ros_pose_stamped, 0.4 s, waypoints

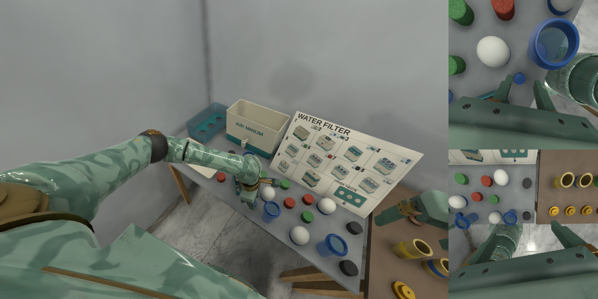R 385 -318 270, 0 0 -100, 0 -100 0, 110. L 414 24 51, 0 -25 -97, -100 0 0, 44. Base. Head 24 48. Camera 135 32 640, 61 27 -74, 41 -91 0
right_pose: {position: {x: 0.3852, y: -0.3176, z: 0.2703}, orientation: {x: 1.000, y: 0.000, z: -0.001, w: 0.000}}
right_gripper: {position: 0.1100}
left_pose: {position: {x: 0.4135, y: 0.0237, z: 0.0505}, orientation: {x: 0.700, y: -0.703, z: 0.089, w: 0.088}}
left_gripper: {position: 0.0445}
base: {forward: 0.0000, left: 0.0000, turn_left: 0.000}
head: {pan: 0.417, tilt: 0.837}

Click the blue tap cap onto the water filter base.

left_pose: {position: {x: 0.4208, y: 0.0253, z: 0.0177}, orientation: {x: 0.701, y: -0.703, z: 0.089, w: 0.088}}
